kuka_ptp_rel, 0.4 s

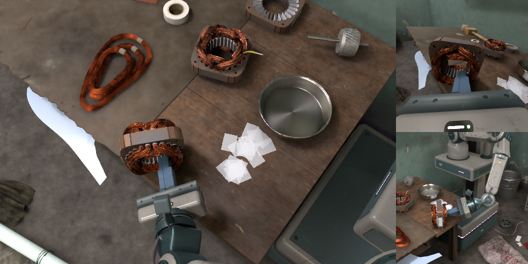R joints -82 76 -35 89 -44 55 -50, 504 317 49, 72 -62 -30, -59 -78 21, 0. Torso joints 295. Camera 276 497 782, 27 -34 -90, -78 -62 0

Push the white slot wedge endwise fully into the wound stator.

PTP_REL {A1 0.15, A2 0.02, A3 -0.09, A4 0.09, A5 -0.12, A6 -0.22, A7 0.04}
GRIP(3.2)
